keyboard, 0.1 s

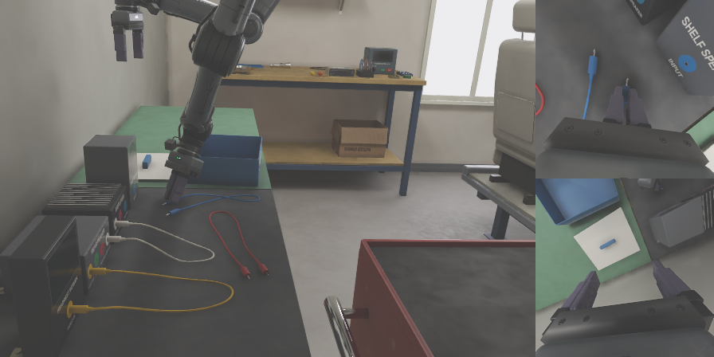R -394 136 1404, 0 100 0, -20 0 -98, 94. L -244 492 1204, -30 88 -37, -77 0 64, 12. Base. Camera 511, 1 33 94, 100 -4 0

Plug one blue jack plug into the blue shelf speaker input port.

L> r2 x11
